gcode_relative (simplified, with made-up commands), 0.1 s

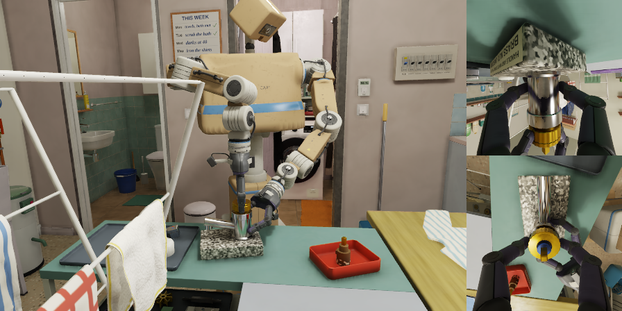R 482 -156 131, 0 0 -100, -99 17 0, 44, tips 0 -30 145, 0 30 146. L 480 -150 61, 54 -73 -42, 81 59 0, 44, tips 0 29 145, 0 -31 146. Base. Camera 1307 -333 448, -96 19 -21, 20 98 -3

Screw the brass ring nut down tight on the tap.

T1 G91 G1 X0.3 Y-0.1 Z0.0 A-0.1 B0.0 C-12.8 S28.7
T2 G91 G1 X0.0 Y0.0 Z0.0 A0.0 B0.0 C0.0 S28.8
